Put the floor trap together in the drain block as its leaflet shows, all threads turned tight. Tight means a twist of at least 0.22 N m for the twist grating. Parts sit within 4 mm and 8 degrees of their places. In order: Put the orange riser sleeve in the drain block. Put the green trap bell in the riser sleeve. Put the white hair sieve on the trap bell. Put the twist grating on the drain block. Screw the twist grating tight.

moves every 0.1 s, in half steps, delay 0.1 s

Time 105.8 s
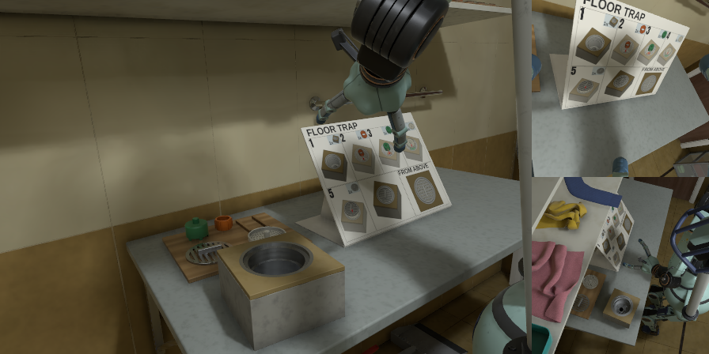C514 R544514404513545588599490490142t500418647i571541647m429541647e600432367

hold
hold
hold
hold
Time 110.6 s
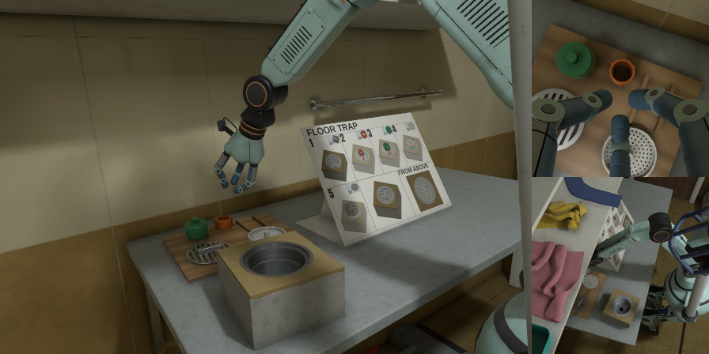C514 R476556455462586533589525538018t500483646i515508646m485508646e556451392

hold
R498504501499496498500
R495506505498490493500
R490512508497482489500
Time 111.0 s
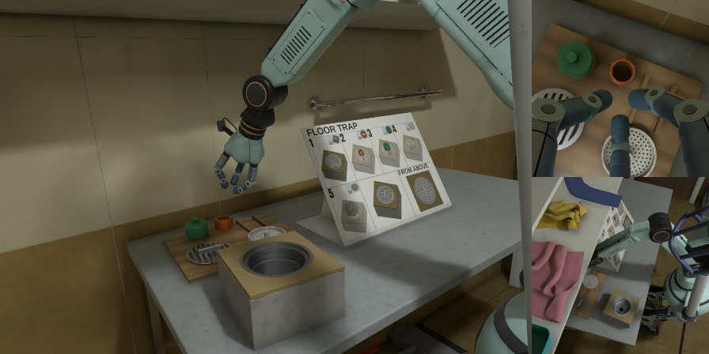C514 R475556455462587531588524540018t500483646i515508646m485508646e555452393

R485518508496476484500
R480520511494468482500
R478524513495462480500
R477526515494462478500
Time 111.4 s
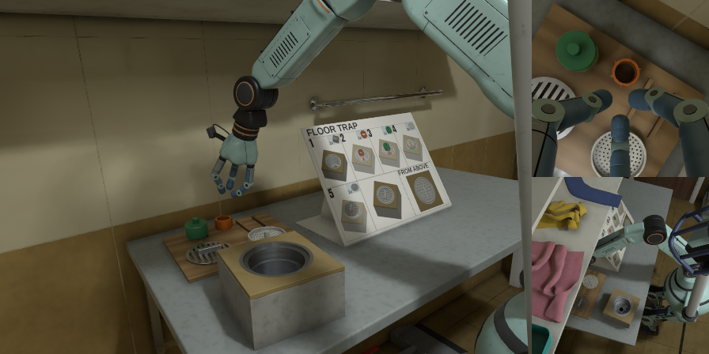C514 R472560457468592521581515557018t500483646i515508646m485508646e550459398

R478526513494462476500
R476526512494460478500
R476526512494460478500
R475526514496462478500
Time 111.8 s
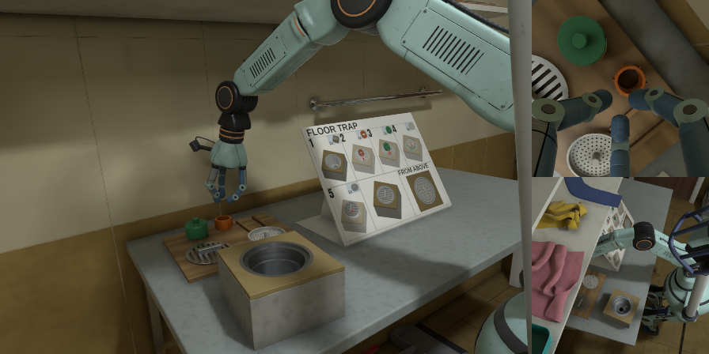C514 R467566460480598508561505579018t500483646i515508646m485508646e540473405

R475526514496464478500
R478526513496466478500
R483520510496472482500
R488514507497480489500
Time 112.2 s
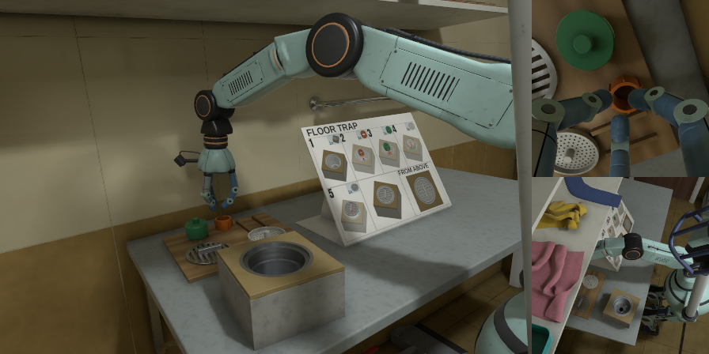C514 R463571462494600502541501591018t500483646i515508646m485508646e533488408

R493508502498488493500
R496504501
hold
hold
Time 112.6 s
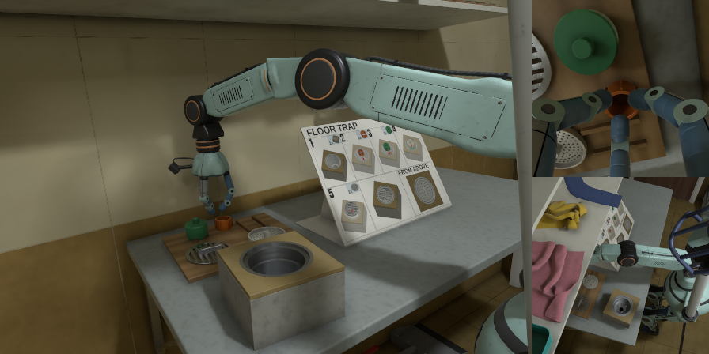C514 R461573463500600500531500595018t500483646i515508646m485508646e529499409

hold
R502500501500492500500
R502500499500480500500
R504500499500466500500
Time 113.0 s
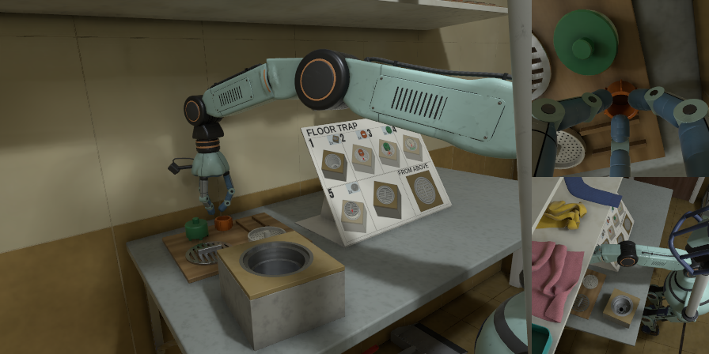C514 R462573463500600500527500596018t500483646i515508646m485508646e529498409

R507502498500454500500
R507502498500448500500
R507500498500446500500
R507500498500444500500
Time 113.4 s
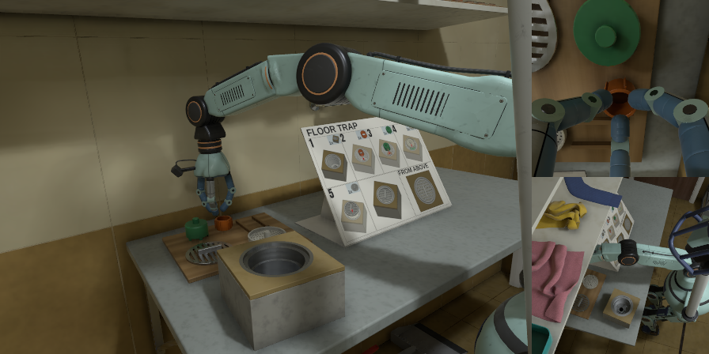C514 R463573462500600500492500600018t500483646i515508646m485508646e530495409

R507500498500444500500
R507500498500444500500
R509500498500444500500
R509502498500442500500
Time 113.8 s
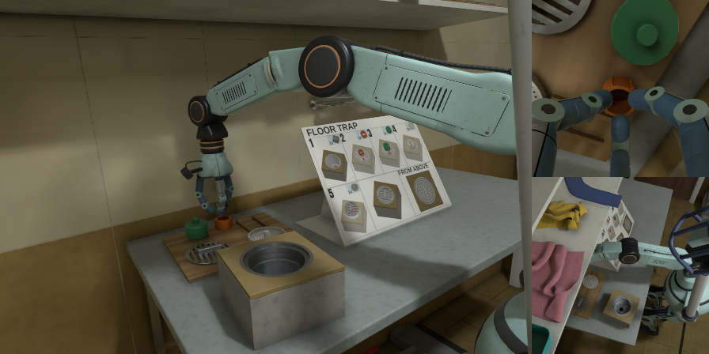C514 R464573462500600500451500587018t500483646i515508646m485508646e531492409

R507502498500442500500
R507500498500444500500
R509500496501444498500
R507500498501442498500
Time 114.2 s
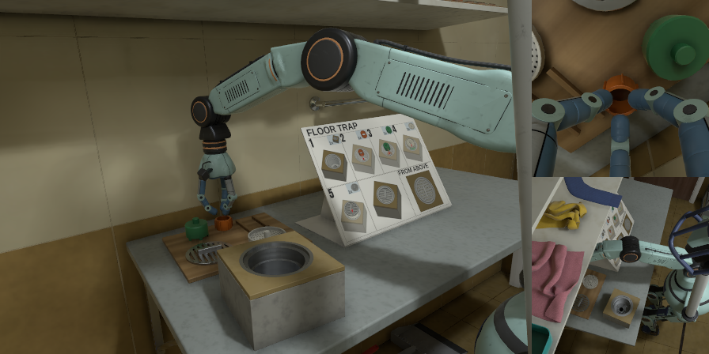C514 R466574461500600500419500558018t500483646i515508646m485508646e532489409

R507502498500444500500
R507502498500444500500
R507500498500444500500
R507500498500446500500
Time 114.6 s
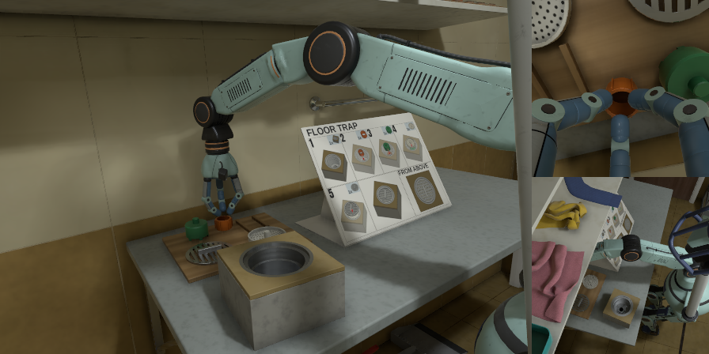C514 R468574461500600500402500519018t500483646i515508646m485508646e533487408

R509502498500448500500
R507510498500456500500
R504516499500470500500
R502524499501486498500
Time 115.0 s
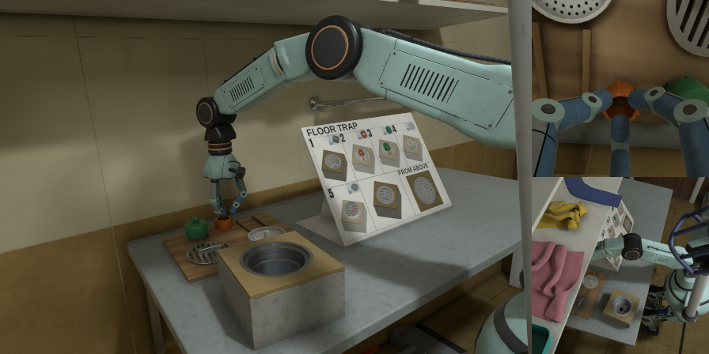C514 R469575460499600500401500483018t500483646i515508646m485508646e534486408

R500528500t500505500i496498500m504498500
R498522499500498500500
R500514500t500505500
Rt500505500i496498500m504498500
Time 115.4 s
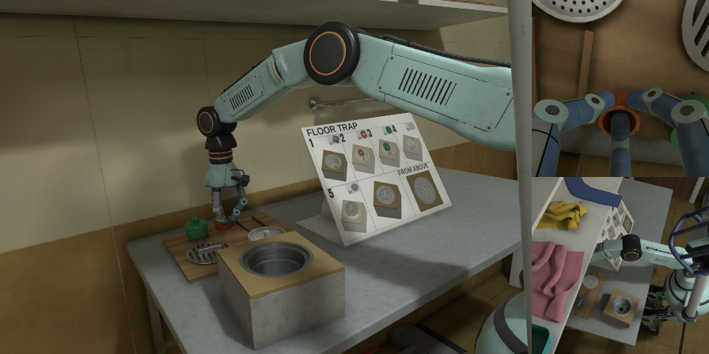C514 R469580460500600500402500479011t500487646i512507646m488507646e533488409

Rt500505500i496498500m504498500
Rt500505500i496498500m504498500
Rt500500499i496498500m500499500
Rt500501500i499500500m501499500
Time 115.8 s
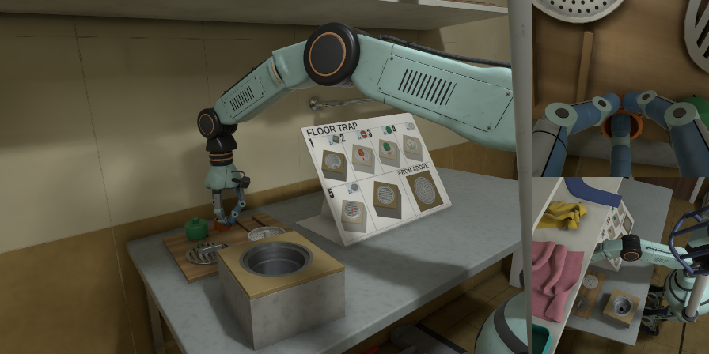C514 R469581460500600500402500479004t500492647i509505647m491506647e533488409

Rt500505497i495497496m506496496
Rt500510496i491494494m512493493
Rt500512494i487493492m515491491
hold
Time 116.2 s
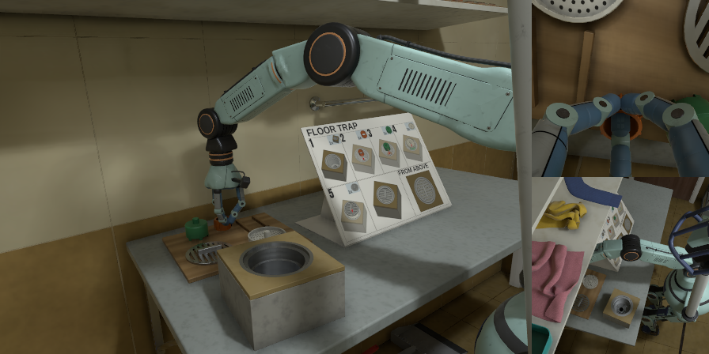C514 R469581460500600500402500479002t500492646i507504646m491505646e533488409

R500492500
R500484500500502500500
R501472496500506500500
R503460488500510500500
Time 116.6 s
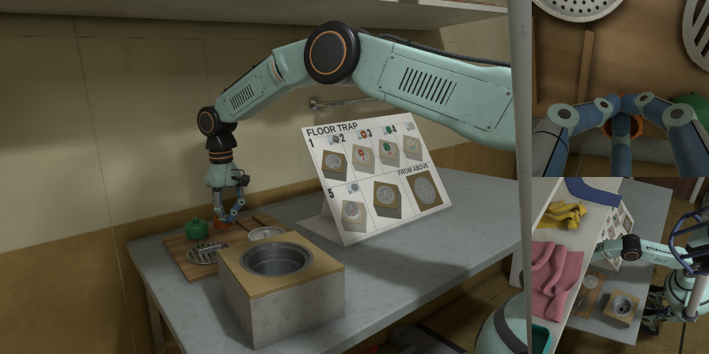C514 R469578460500600500402500480000t500493646i507504646m492505646e534486408

R510450472499526502500
R517444453499544504500
R524444432498564506500
R529450417498578508500
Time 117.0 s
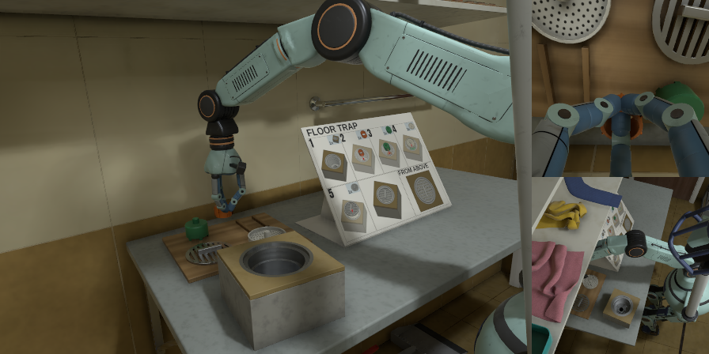C514 R472567452498600501400498506000t500493646i507504646m492505646e539471402

R533454407498588508500
R534458404495592509500
R534462404494592509500
R532464403492594508500
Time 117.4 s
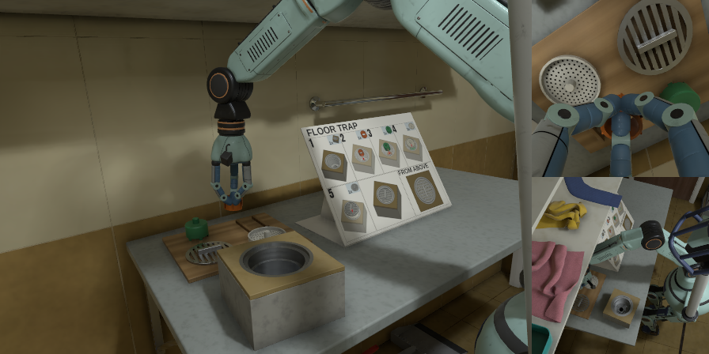C514 R479558432492600503426492566000t500493646i507504646m492505646e551453389

R532470405491590510500
R534476404491592512500
R534486405489590511500
R532494405487590511500
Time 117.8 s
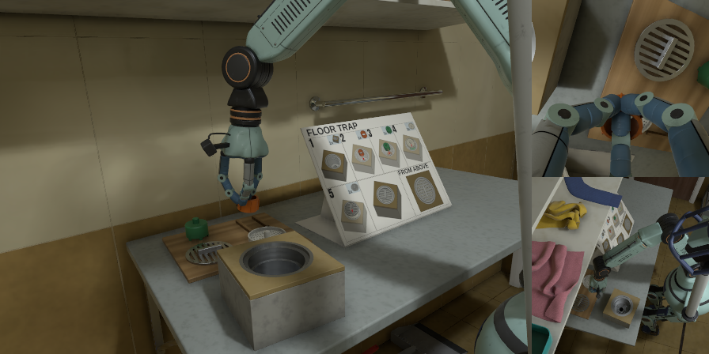C514 R486552411485599505486493599000t500493646i507504646m492505646e563442378

R531500409485588510500
R530502411485586510500
R527504422487574509500
R523506436487560509500
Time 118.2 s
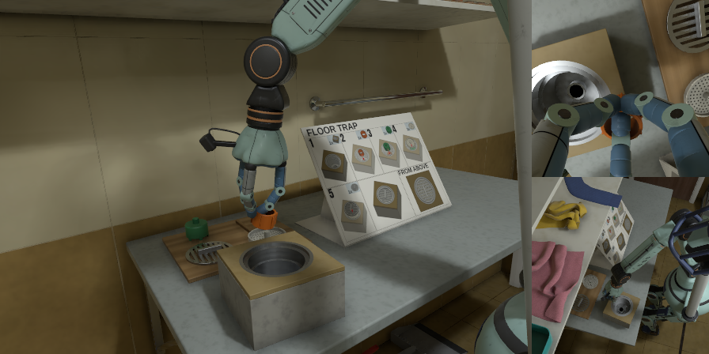C514 R493552391481598506549504587000t500493646i507504646m492505646e572437371

R516504457490542506500
R509502473495528503500
R504502486498514501500
hold
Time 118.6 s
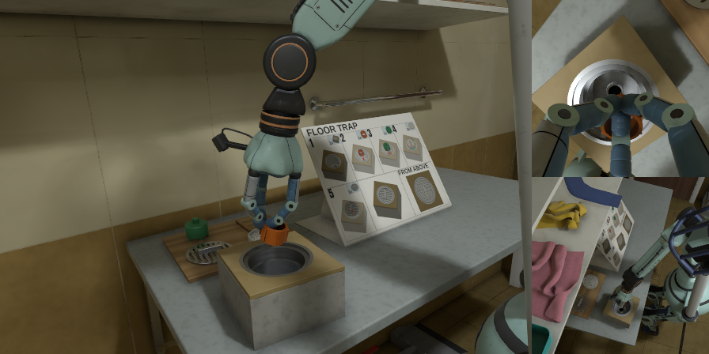C514 R496552383479597507571510569000t500493646i507504646m492505646e575436369

Rm513490491
hold
R500502500
R503508497499500502500
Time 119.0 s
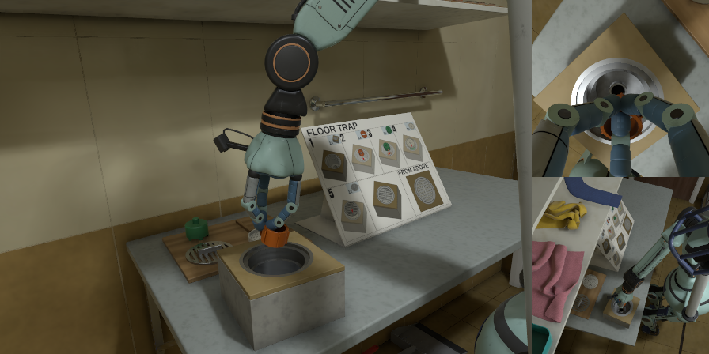C514 R496553382479597507572511569000t500493646i507504646m492505646e575436369

R508518494
R508532492501500502500
R506544493501500504500
R505550497
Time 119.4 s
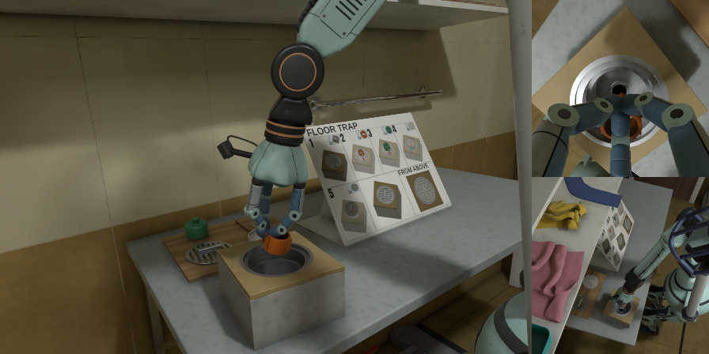C514 R497558381477597507571512569000t500493646i507504646m492505646e572437369

R504552499
R501548498
R500542500
R500536500
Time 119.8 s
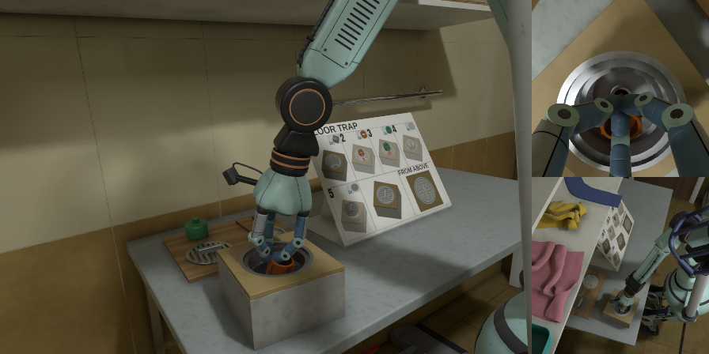C514 R498568381476597507571513569000t500493646i507504646m492505646e566439371

R500528500
R500522500
R499514502t499510494i489494493
R498510501
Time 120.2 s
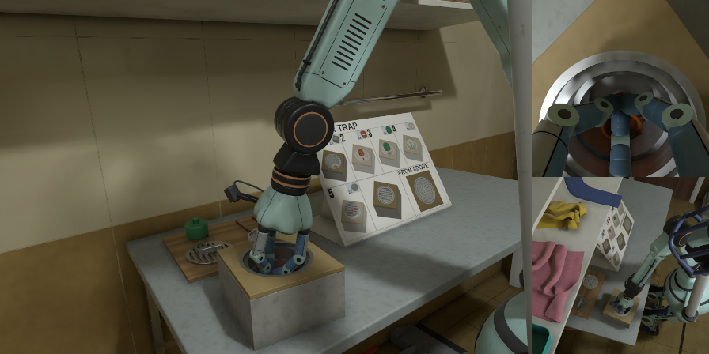C514 R498575381476597507571513569000t500493646i507504646m492505646e560442372

R498508501
R498506499
R498506499
R498506499
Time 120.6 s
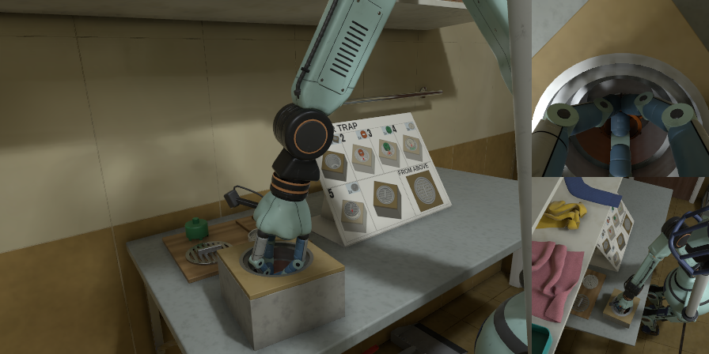C514 R497576381476597507571513569000t500493646i507504646m492505646e559443373

R500504500
R500502500
hold
hold
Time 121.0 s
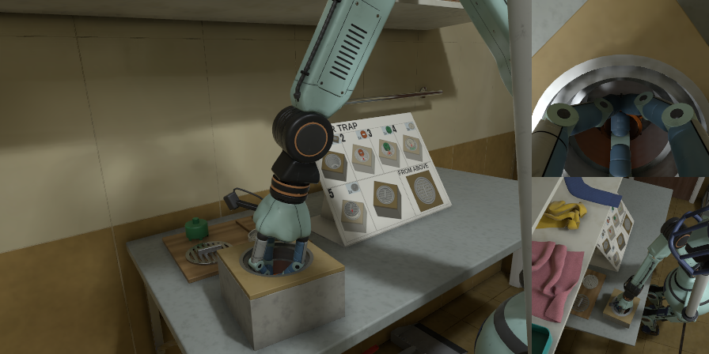C514 R497577381476597507571513569000t500493646i507504646m492505646e558443373

Rt500505497i494497497m507495496
Rt500501500i499500500m501500500
Rt500498500i502501500m498501500
Rt500496500i503502500m496502500
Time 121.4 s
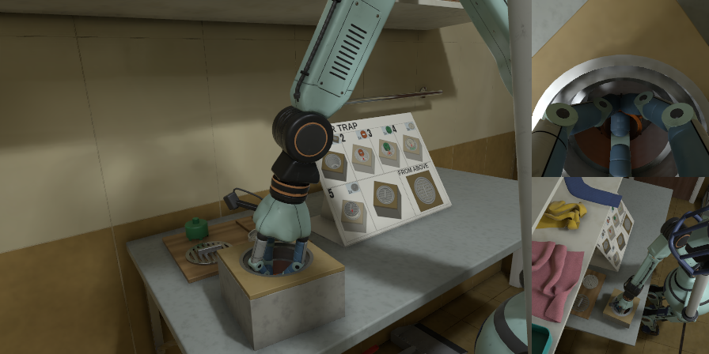C514 R497577381476597507571513569002t500492647i508504646m491505647e558443373

Ri503502499
Ri502502500
Rt500497500i501501500m497502500
Rm496503501
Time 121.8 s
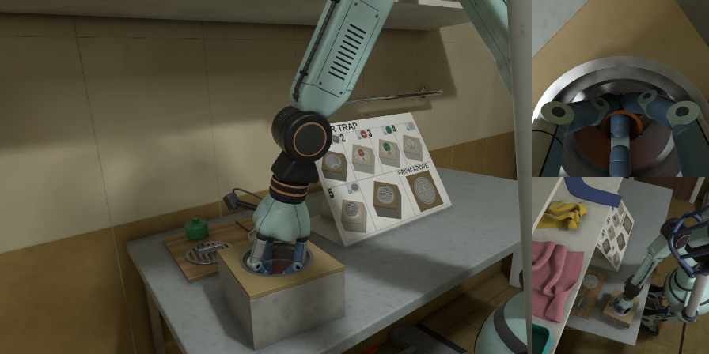C514 R497577381476597507571513569005t500490646i510505645m490505646e558443373

R502496501t500496501m495503501
R504488499t500495501m494504501
R509470496t500495501i502502501m494504501
R516452496t500499500i501501500m494504501
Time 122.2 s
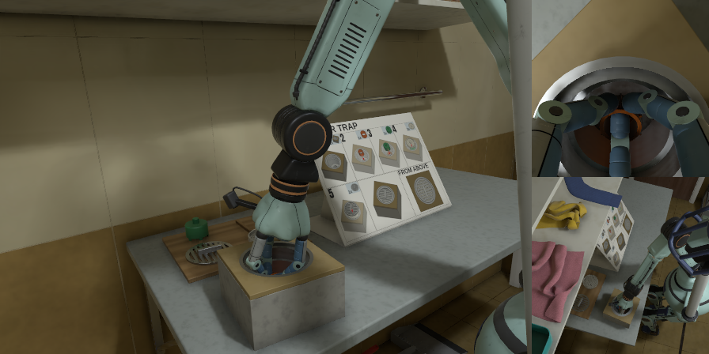C514 R497575381476597507571513569009t500487646i510506645m490506645e561441372

R515438500m497502501
R508430508501500502500i501500500m502499500
R494432523504500509500t500493500i507504501m497502500
R477438546507502514500m497502500
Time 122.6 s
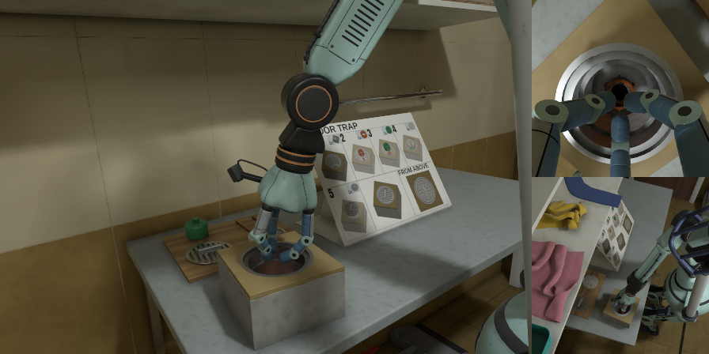C514 R499561382474596508571513569013t500486646i511507646m486508647e575436369

R459450568509504519500t500494501
R444464586512506524500
R432478598515508523500
R428486605514508518500
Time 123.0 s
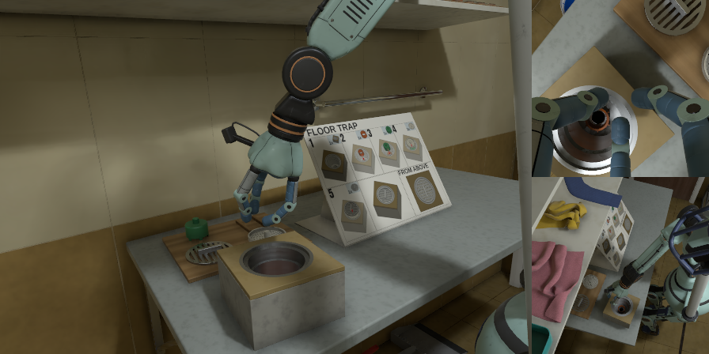C514 R489551398460590516571519568025t500479647i518510646m482511647e575436371

R426494606510506509500
R426504606506506500500
R425514608499506489500
R426524606491506479500
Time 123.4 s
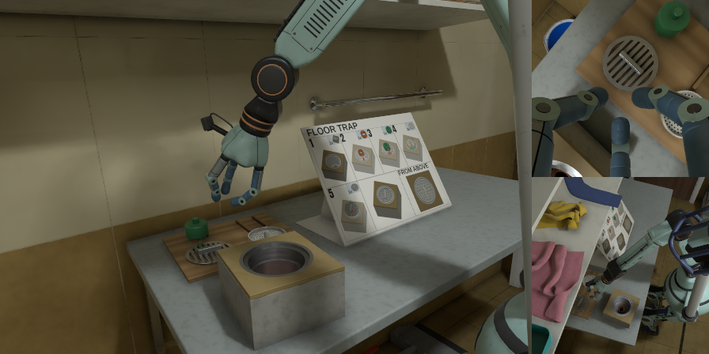C514 R473551421458588523573518565026t500479647i518510646m482511647e560444381

R430534597485506471500
R438540585482506466500
R445542572482504466500
R455542560483504471500
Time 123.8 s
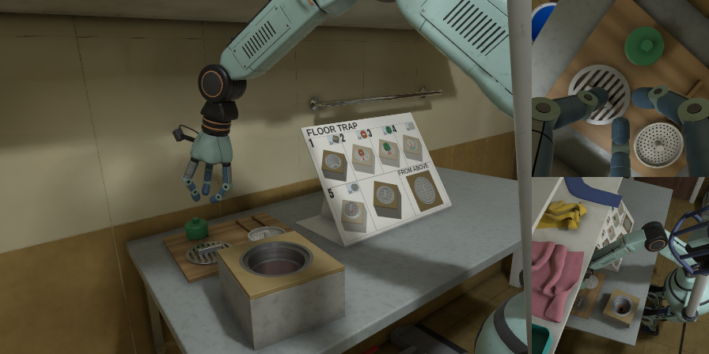C514 R459558441480597512579508561026t500479647i518510646m482511647e538467395

R464538550485504477500
R471532540488502482500
R478526529493500488500
R487518517496500493500
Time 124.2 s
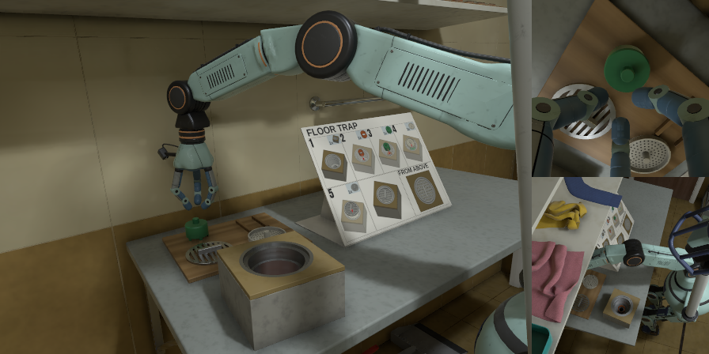C514 R452566451498600501581501559026t500479647i518510646m482511647e525496403

hold
hold
hold
hold
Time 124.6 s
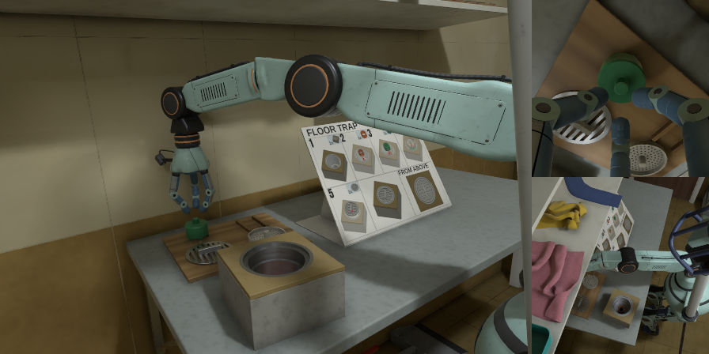C514 R451567452500600500581501559026t500479647i518510646m482511647e524501404

R498506501
R498512501
R497520503
R497524503
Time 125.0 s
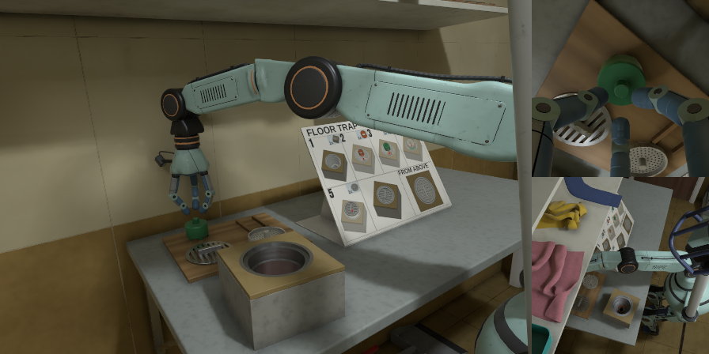C514 R451569452500600500581500559026t500479647i518510646m482511647e523503404

R498526501
R498522501t500506500i496498500m504497500
R498516501
R500510500t500506500i496498500m505497500
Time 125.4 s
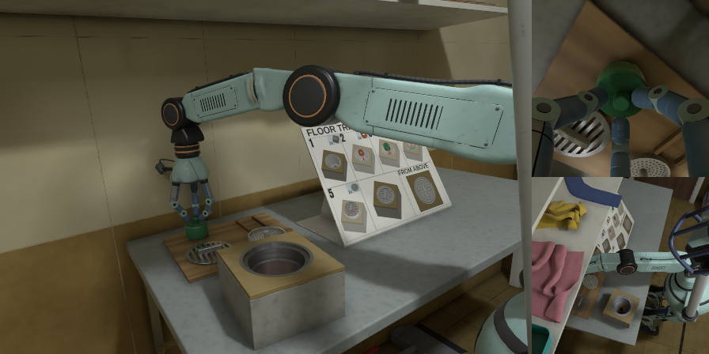C514 R450574453500600500581500559021t500482647i516509647m484509647e523506404

R500504500t500506500i496497500m505497500
Rt500506500i496497500m505497500
R500500500501500498500t500502499i499499499m502499499
Rt500507496i492495495m509495495
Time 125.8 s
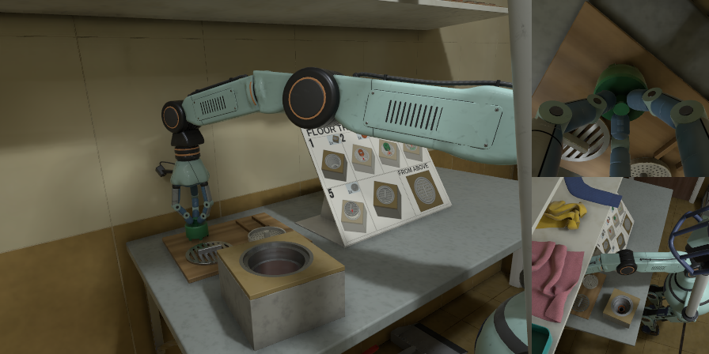C514 R450575453500600500581500559013t500487648i513508647m487507648e522506404

Rt500513492i484491490m516491489
Rt500517491i480488487m521488486
R500500500t500516491i480489487m520488487
Rm519488487
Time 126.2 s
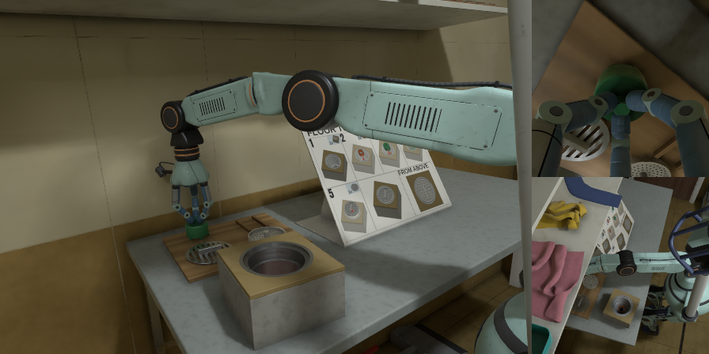C514 R450575453500600500581500559010t500489646i513507646m489507646e522507404

hold
R500492500t500515492
R501482498
R504468493
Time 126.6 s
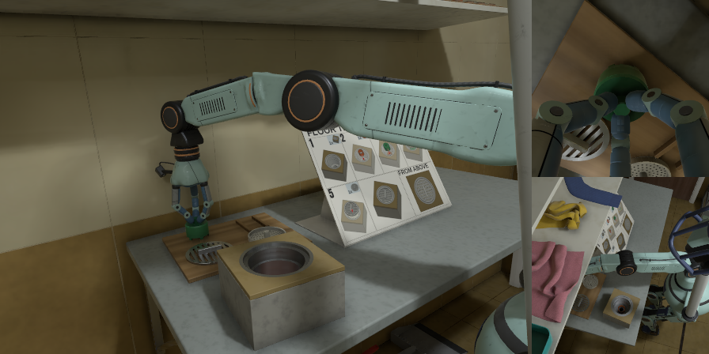C514 R450574453500600500581500559010t500489646i512507646m489507646e522506404

R510456484
R523446467
R537446446500498500500
R552448421500494500500
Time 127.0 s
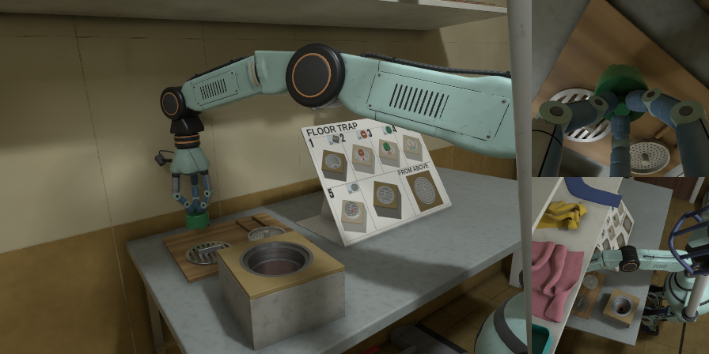C514 R454565447500600500581500559010t500489646i512507646m489507646e528485400

R562454407500494500500
R568460400498494499500
R571464397498494499500
R572468395499494498500
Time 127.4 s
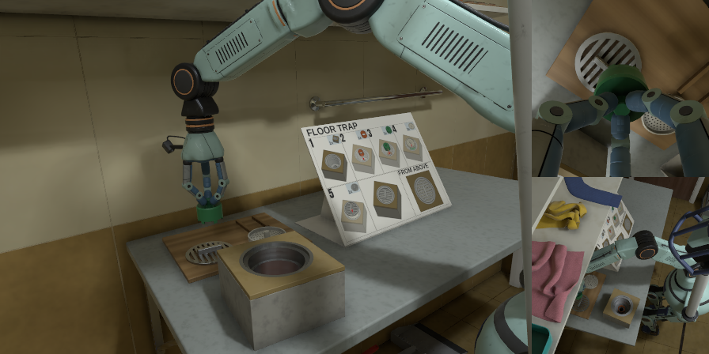C514 R468555427499600501578500563010t500489646i512507646m489507646e542459388

R572472395499494498500
R571480397499494498500
R569488398497494497500
R566496400
